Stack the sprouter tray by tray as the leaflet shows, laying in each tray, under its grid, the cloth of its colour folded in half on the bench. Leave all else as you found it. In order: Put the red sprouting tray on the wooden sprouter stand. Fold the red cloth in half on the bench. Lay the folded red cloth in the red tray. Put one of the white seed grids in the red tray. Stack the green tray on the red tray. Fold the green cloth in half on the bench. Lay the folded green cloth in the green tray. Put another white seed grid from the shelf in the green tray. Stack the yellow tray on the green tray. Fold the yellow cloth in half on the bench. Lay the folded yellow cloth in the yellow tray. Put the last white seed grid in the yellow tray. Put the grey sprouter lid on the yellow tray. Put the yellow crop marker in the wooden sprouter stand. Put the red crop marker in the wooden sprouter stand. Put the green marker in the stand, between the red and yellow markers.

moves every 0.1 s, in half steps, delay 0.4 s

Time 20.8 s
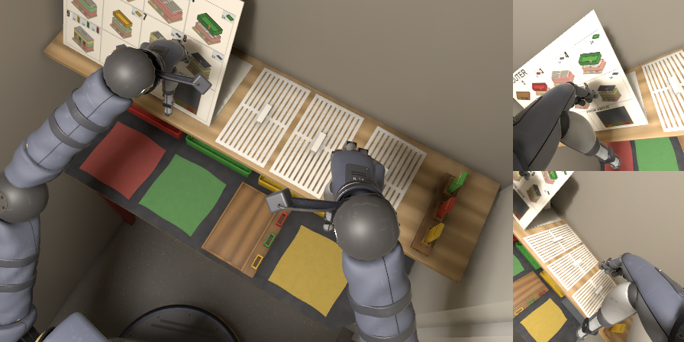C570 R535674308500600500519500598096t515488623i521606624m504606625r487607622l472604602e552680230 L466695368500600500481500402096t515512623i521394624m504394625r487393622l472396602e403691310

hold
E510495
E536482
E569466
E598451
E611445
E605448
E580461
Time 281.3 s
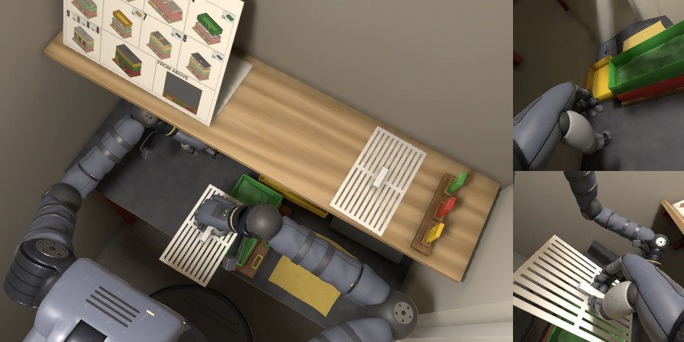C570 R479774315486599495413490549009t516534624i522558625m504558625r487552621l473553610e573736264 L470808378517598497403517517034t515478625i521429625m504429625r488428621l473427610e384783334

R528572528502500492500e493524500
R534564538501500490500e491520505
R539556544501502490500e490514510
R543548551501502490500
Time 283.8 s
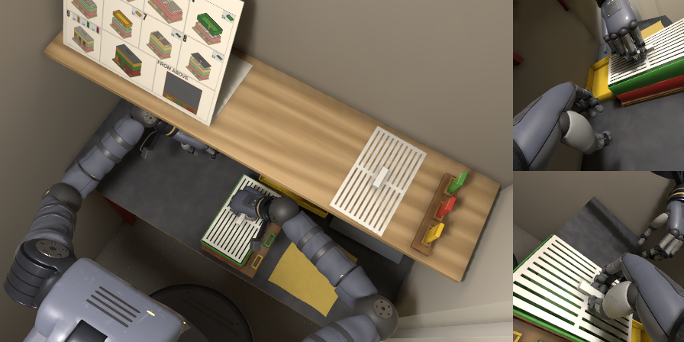C570 R498816336499600502414498551009t516534624i522558625m504558625r487552621l473553610e569752264 L470808378517598497403517517034t515478625i521429625m504429625r488428621l473427610e384783334

R500508500
R500508500
R500510500503500501500
R500510500
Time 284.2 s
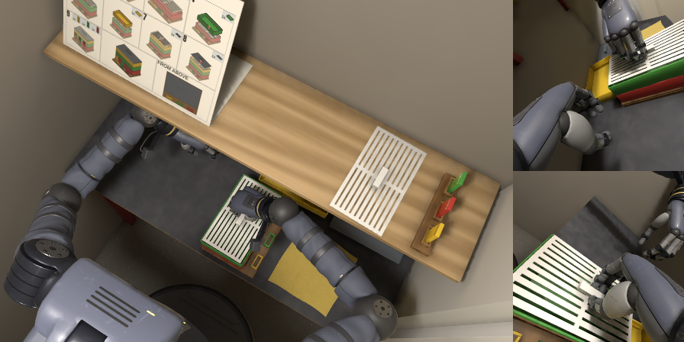C570 R498816336499600502414498551009t516534624i522558625m504558625r487552621l473553610e569752264 L469808378517598497403517517034t515478625i521429625m504429625r488428621l473427610e384783334

R501508497500500500500
R499508498
R500508500
R500508500
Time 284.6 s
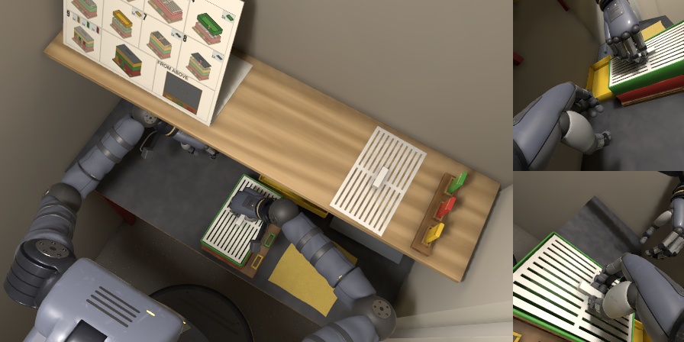C570 R498818336499600503414498551009t516534624i522558625m504558625r487552621l473553610e568754263 L469808378517598497403517517034t515478625i521429625m504429625r488428621l473427610e384783334

R500508500
R500508500
R500508500
R499508498
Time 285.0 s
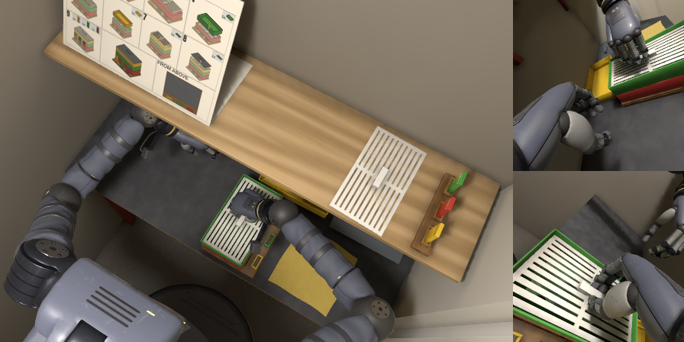C570 R499820336499600503414498551009t516534624i522558625m504558625r487552621l473553610e568755263 L469808378517598497403517517034t515478625i521429625m504429625r488428621l473427610e384783334

R499508498
R500508500t502518494m500492496
R500510500
R500500500
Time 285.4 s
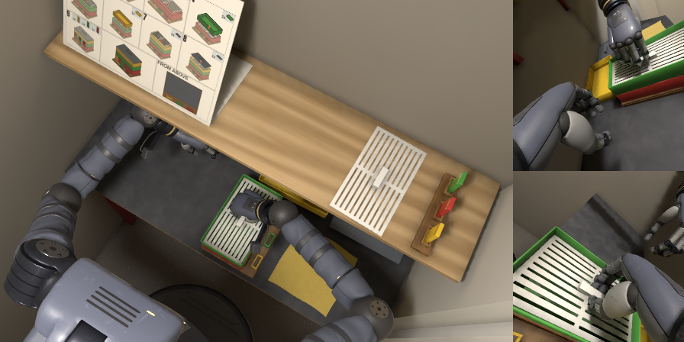C570 R498822336499600503414498551009t516534624i522558625m504558625r487552621l473553610e567756263 L469808378517598497403517517034t515478625i521429625m504429625r488428621l473427610e384783334

hold
hold
hold
hold
